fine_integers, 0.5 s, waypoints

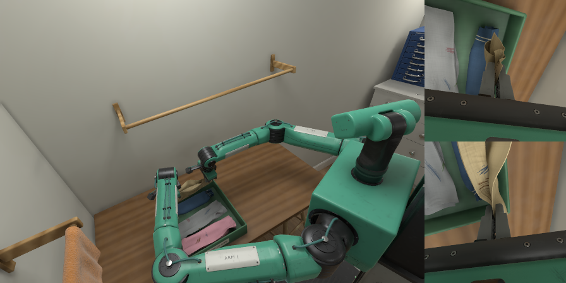R 657 156 923, 30 -7 -95, 92 -24 31, 3. L 701 343 929, 29 -7 -95, 92 -24 30, 4. Base. Camera 29 605 1730, 61 -52 -60, -71 -69 -13
65712,15586,92344,22830,17649,2849,271,70082,34266,92884,22866,17661,2747,405,0,0,0

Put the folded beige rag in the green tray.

66129,16345,89878,22554,17481,3172,0,70935,35851,90542,22550,17442,3081,0,4,2,0
